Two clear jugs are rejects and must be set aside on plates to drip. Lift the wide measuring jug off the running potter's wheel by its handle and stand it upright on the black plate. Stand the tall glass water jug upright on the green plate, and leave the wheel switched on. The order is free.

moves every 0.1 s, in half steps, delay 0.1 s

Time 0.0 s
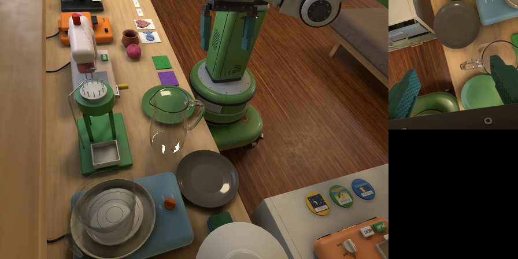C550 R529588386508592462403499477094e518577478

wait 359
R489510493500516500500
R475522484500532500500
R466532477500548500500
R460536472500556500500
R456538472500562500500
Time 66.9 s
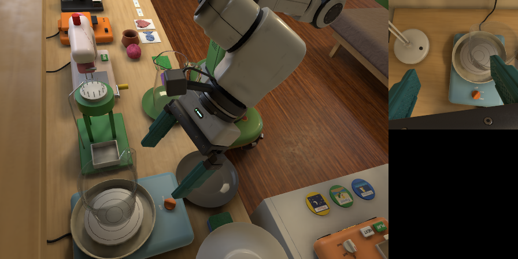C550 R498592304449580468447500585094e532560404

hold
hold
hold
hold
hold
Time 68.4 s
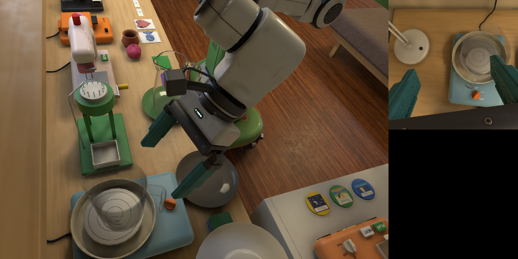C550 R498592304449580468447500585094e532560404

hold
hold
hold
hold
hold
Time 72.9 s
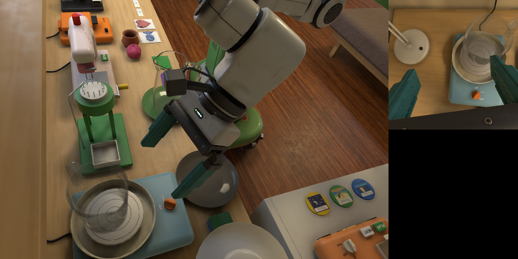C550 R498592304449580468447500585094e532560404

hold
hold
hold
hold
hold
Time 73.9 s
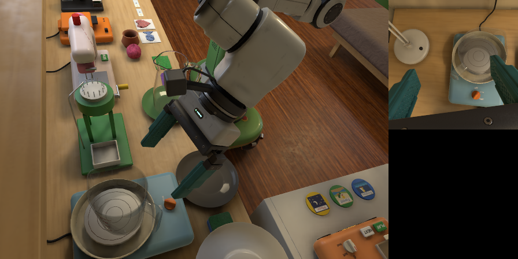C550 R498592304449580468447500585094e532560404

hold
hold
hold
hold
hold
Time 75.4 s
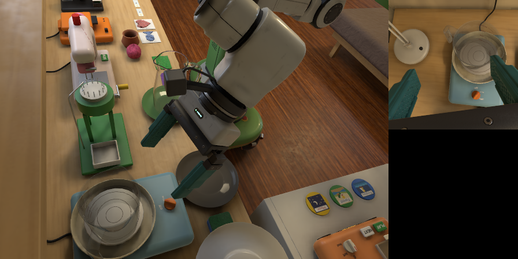C550 R498592304449580468447500585094e532560404

hold
hold
hold
hold
hold
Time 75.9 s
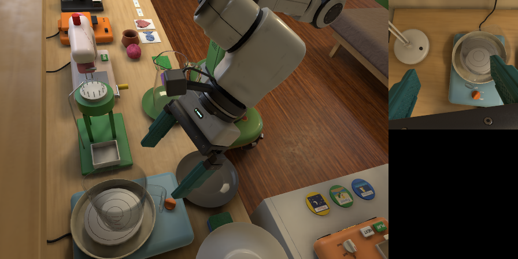C550 R498592304449580468447500585094e532560404

hold
hold
hold
hold
hold
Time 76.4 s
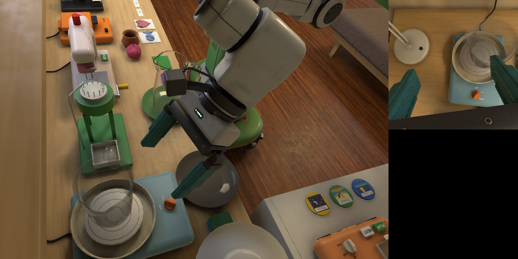C550 R498592304449580468447500585094e532560404

hold
hold
hold
hold
hold
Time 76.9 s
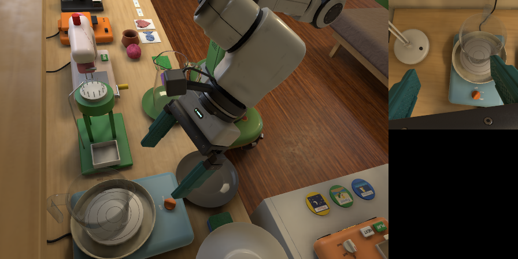C550 R498592304449580468447500585094e532560404

hold
hold
hold
hold
hold
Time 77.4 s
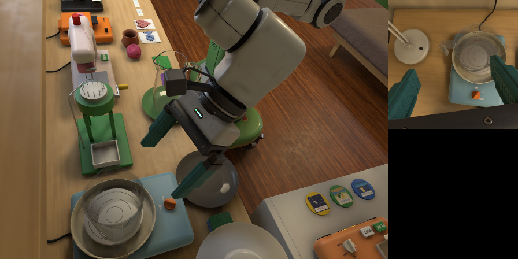C550 R498592304449580468447500585094e532560404

hold
hold
hold
hold
hold
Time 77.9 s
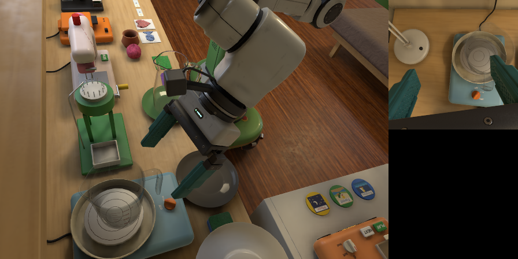C550 R498592304449580468447500585094e532560404

hold
hold
hold
hold
hold
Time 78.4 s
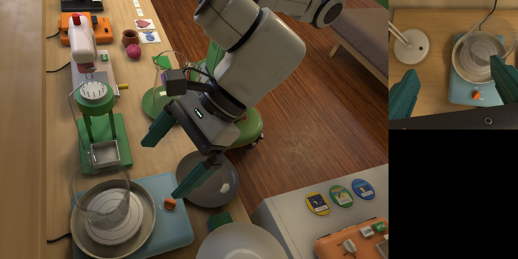C550 R498592304449580468447500585094e532560404

hold
hold
hold
hold
hold
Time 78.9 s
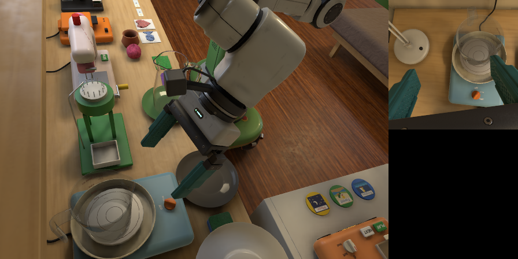C550 R498592304449580468447500585094e532560404

hold
hold
hold
hold
hold
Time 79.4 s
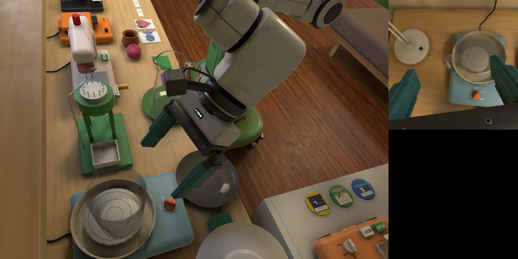C550 R498592304449580468447500585094e532560404

hold
hold
hold
hold
hold
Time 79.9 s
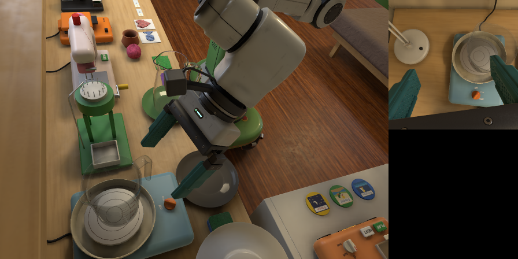C550 R498592304449580468447500585094e532560404

hold
hold
hold
hold
hold
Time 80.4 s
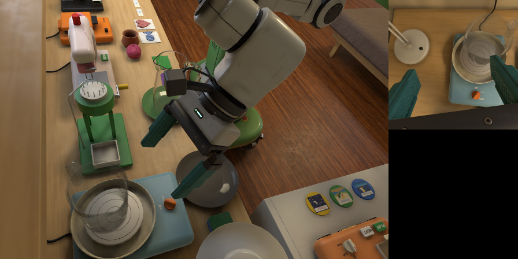C550 R498592304449580468447500585094e532560404

hold
hold
hold
hold
hold
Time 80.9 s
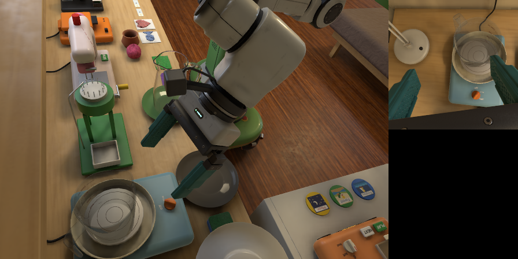C550 R498592304449580468447500585094e532560404

hold
hold
hold
hold
hold
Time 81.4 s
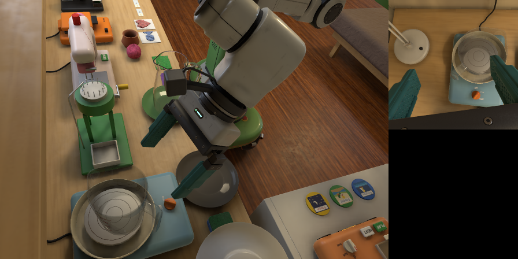C550 R498592304449580468447500585094e532560404

hold
hold
hold
hold
hold
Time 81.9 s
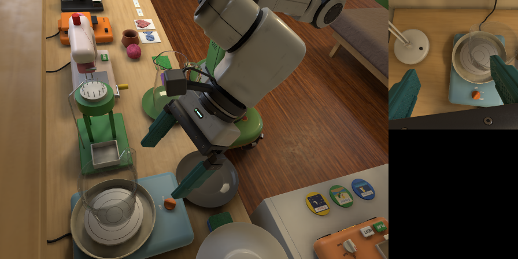C550 R498592304449580468447500585094e532560404

hold
hold
hold
hold
hold
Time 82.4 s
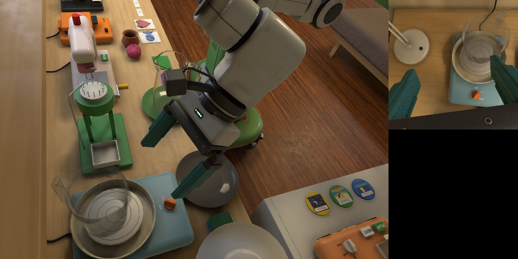C550 R498592304449580468447500585094e532560404

hold
hold
hold
hold
hold
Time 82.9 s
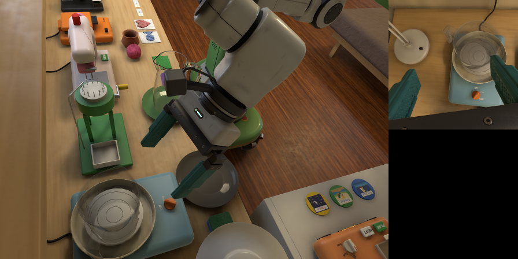C550 R498592304449580468447500585094e532560404

hold
hold
hold
hold
hold
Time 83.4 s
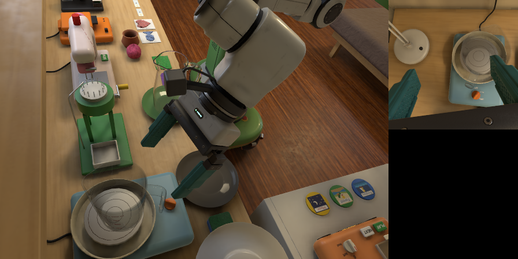C550 R498592304449580468447500585094e532560404

hold
hold
hold
hold
hold
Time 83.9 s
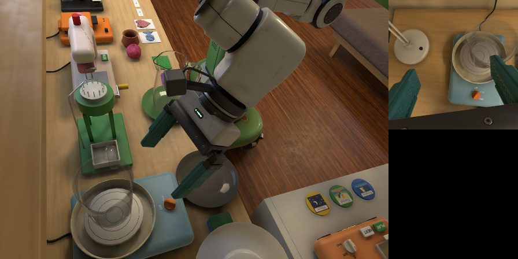C550 R498592304449580468447500585094e532560404

hold
hold
hold
hold
hold
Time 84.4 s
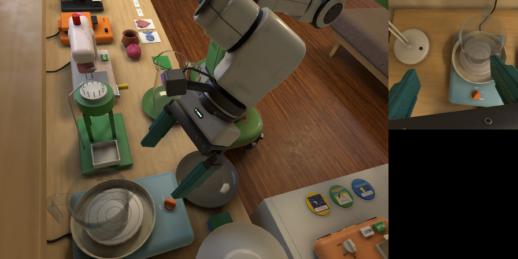C550 R498592304449580468447500585094e532560404

hold
hold
hold
hold
hold
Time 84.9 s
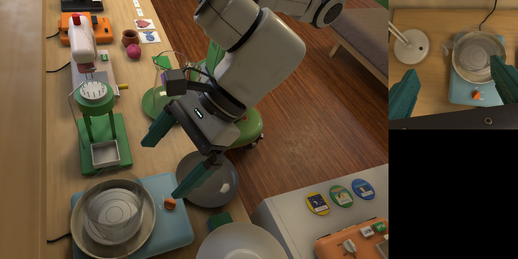C550 R498592304449580468447500585094e532560404

hold
hold
hold
hold
hold
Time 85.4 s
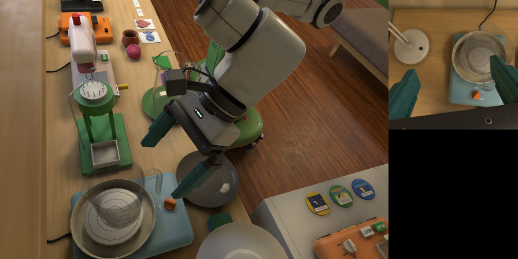C550 R498592304449580468447500585094e532560404

hold
hold
hold
hold
hold
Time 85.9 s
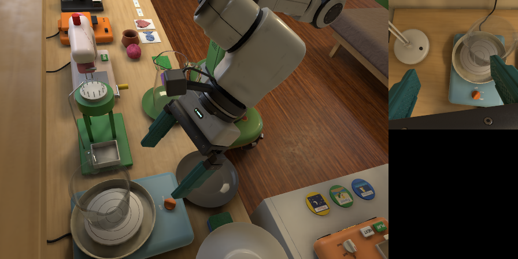C550 R498592304449580468447500585094e532560404

hold
hold
hold
hold
hold
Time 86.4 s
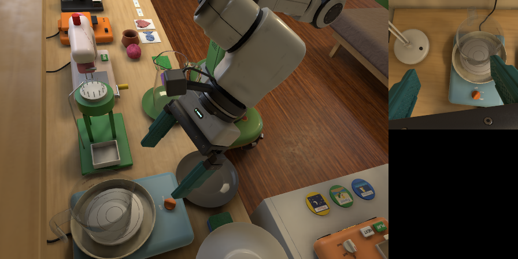C550 R498592304449580468447500585094e532560404

hold
hold
hold
hold
hold
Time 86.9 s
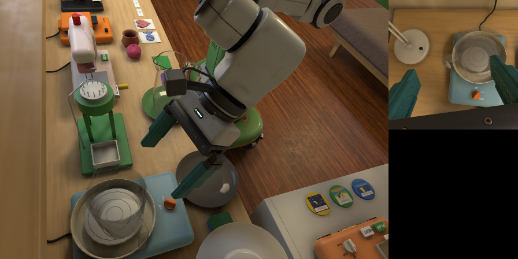C550 R498592304449580468447500585094e532560404

hold
hold
hold
hold
hold
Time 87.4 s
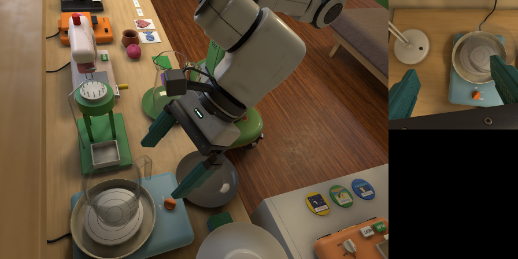C550 R498592304449580468447500585094e532560404

hold
hold
hold
hold
hold
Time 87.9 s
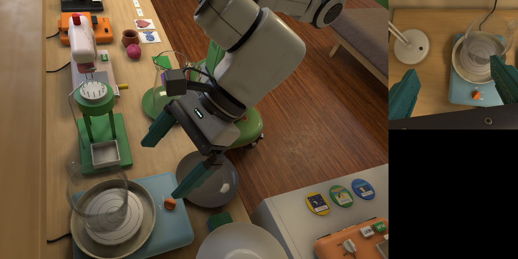C550 R498592304449580468447500585094e532560404

hold
hold
hold
hold
hold
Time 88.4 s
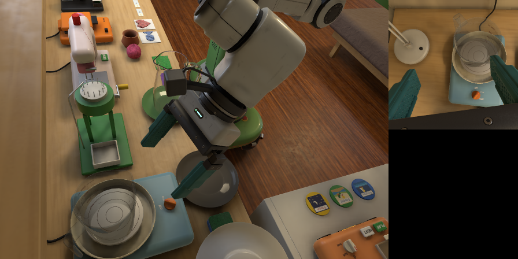C550 R498592304449580468447500585094e532560404

hold
hold
hold
hold
hold
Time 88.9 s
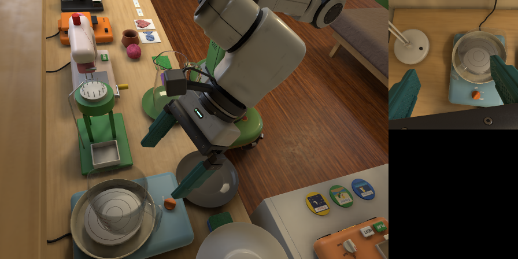C550 R498592304449580468447500585094e532560404

hold
hold
hold
hold
hold
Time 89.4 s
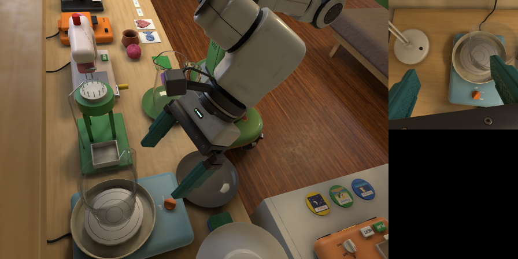C550 R498592304449580468447500585094e532560404

hold
hold
hold
hold
hold
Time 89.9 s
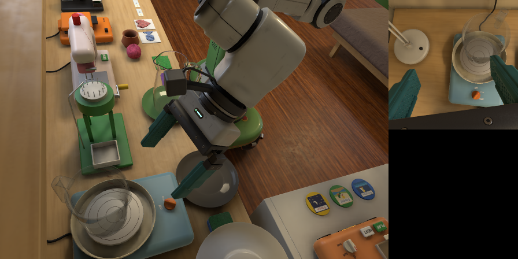C550 R498592304449580468447500585094e532560404

hold
hold
hold
hold
hold
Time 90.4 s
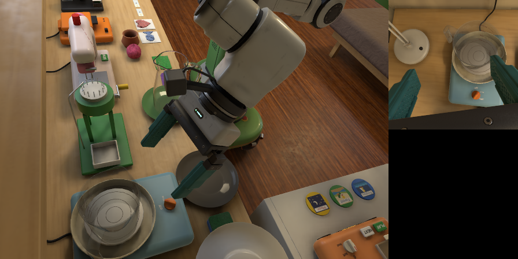C550 R498592304449580468447500585094e532560404

hold
hold
hold
hold
hold
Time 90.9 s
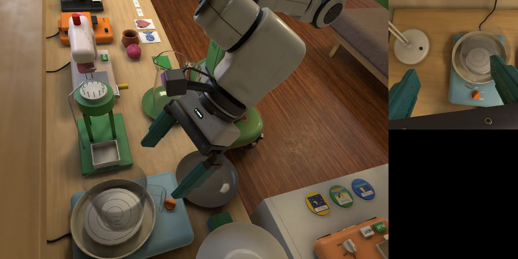C550 R498592304449580468447500585094e532560404

hold
hold
hold
hold
hold
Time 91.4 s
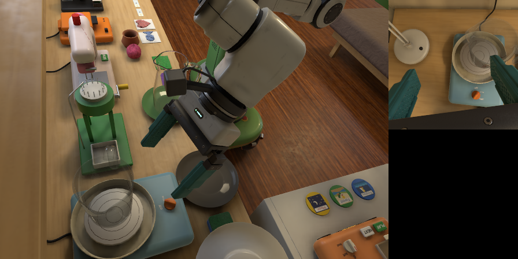C550 R498592304449580468447500585094e532560404

hold
hold
hold
hold
hold
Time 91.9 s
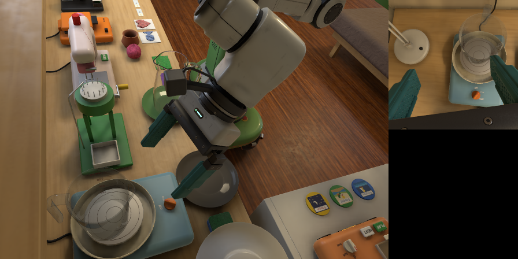C550 R498592304449580468447500585094e532560404

hold
hold
hold
hold
hold
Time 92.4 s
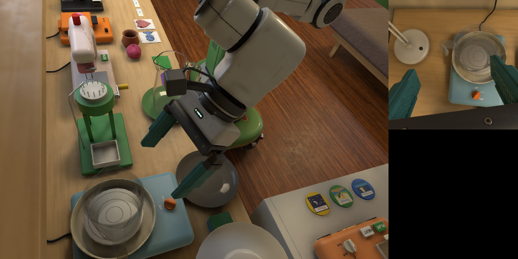C550 R498592304449580468447500585094e532560404

hold
hold
hold
hold
hold
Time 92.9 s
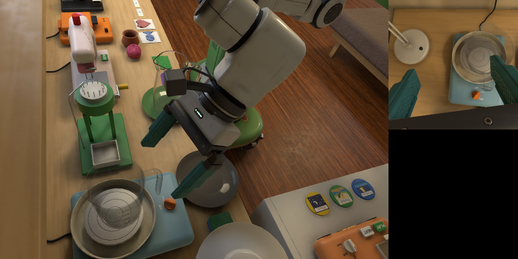C550 R498592304449580468447500585094e532560404

hold
hold
hold
hold
hold
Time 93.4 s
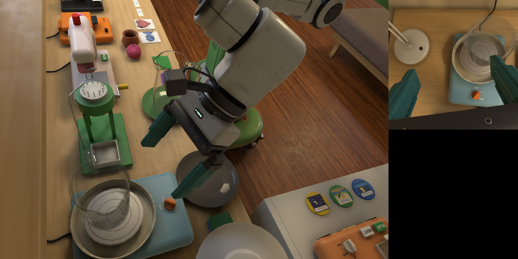C550 R498592304449580468447500585094e532560404

hold
hold
hold
hold
hold
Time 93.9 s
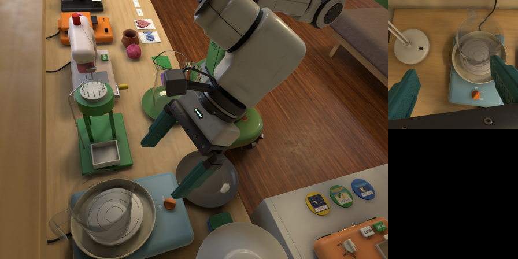C550 R498592304449580468447500585094e532560404

hold
hold
hold
hold
hold
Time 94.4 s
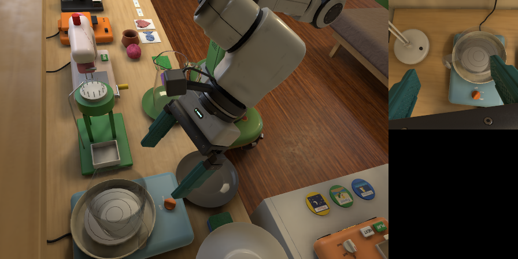C550 R498592304449580468447500585094e532560404

hold
hold
hold
hold
hold
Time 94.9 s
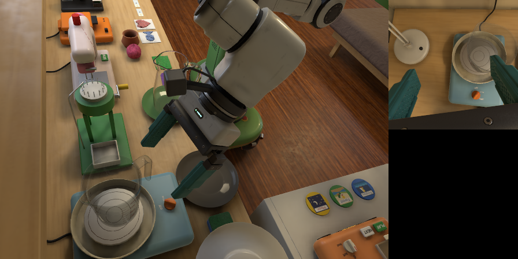C550 R498592304449580468447500585094e532560404

hold
hold
hold
hold
hold
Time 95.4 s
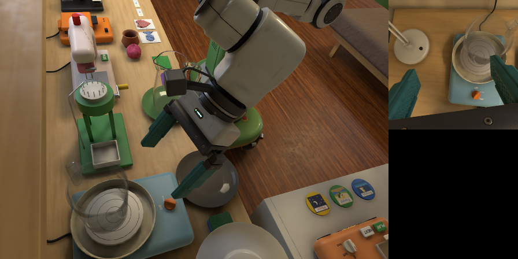C550 R498592304449580468447500585094e532560404

hold
hold
hold
hold
hold
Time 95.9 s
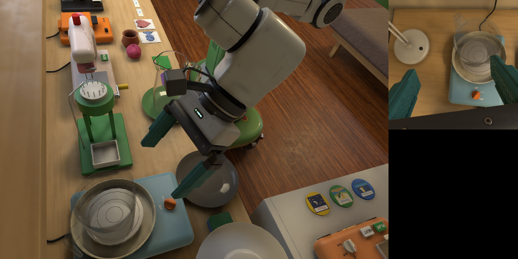C550 R498592304449580468447500585094e532560404

hold
hold
hold
hold
hold
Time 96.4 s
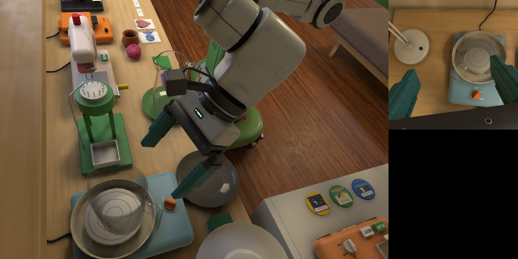C550 R498592304449580468447500585094e532560404

hold
hold
hold
hold
hold
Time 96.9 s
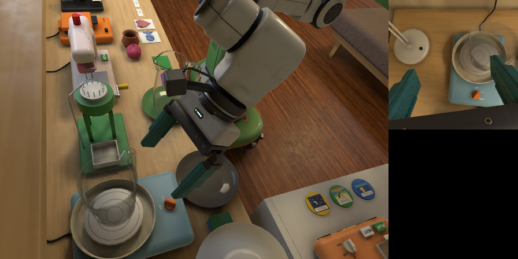C550 R498592304449580468447500585094e532560404

hold
R502506500
R514538495
R527576490
R533604487
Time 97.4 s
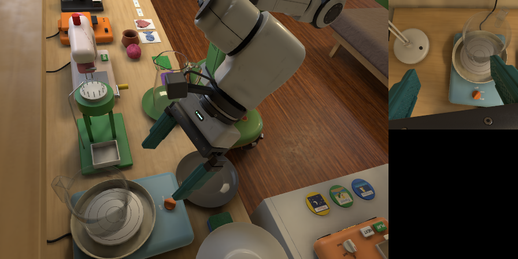C550 R501600303449580468447500585094e532563404

R529612489
R519616494
R508612499
R501600506
R498586518500500500460e487552515
